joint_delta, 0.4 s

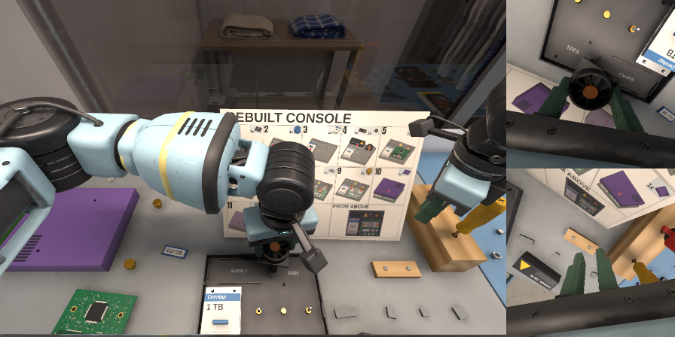R joints 141 66 -119 127 -80 83 10, 380 -309 172, 0 0 -100, 72 -69 0, 17. L joints 108 7 -96 108 86 -85 113, 349 -42 93, 0 0 -100, -21 98 0, 55. Torso joints 458. Base. Head 0 47. Camera 161 0 523, 68 0 -74, 0 -100 0

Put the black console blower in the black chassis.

R499499500499500499500500 L479419486451482512614490 B500500500
